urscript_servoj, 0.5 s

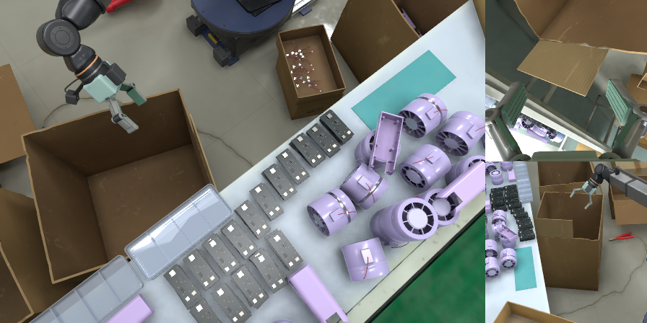R joints -22 84 153 118 45 -81 -135, 685 425 675, -18 68 -71, -55 -67 -51, 96. Torso joints 425. Camera 738 816 1485, -21 -18 -96, -78 63 5
servoj([-0.3785, 1.4630, 0.153, 0.118, 0.7920, -1.4072, -2.3573])
rq_move(1)
set_torso([0.425])

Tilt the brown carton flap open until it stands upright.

halt
